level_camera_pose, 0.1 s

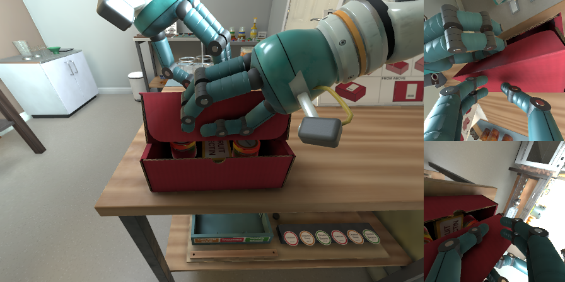R -14 116 193, -80 58 16, -59 -73 -35, 19, tips 0 -18 145, 12 18 146, -12 18 146. L -6 84 260, 51 86 2, -79 46 40, 21, tips 0 20 146, 12 -19 147, -12 -18 147. Base. Head -4 37. Camera 257, 0 60 80, 100 0 0
R497529298420558516441427465019t500500500i500500500m500500500 L499521315551586502421546540021t500500500i500500500m500500500 B500500500 E500500

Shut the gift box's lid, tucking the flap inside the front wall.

R497530298420558516441427465021t500498501m500501500 L499522314551586502421546540020i500501500
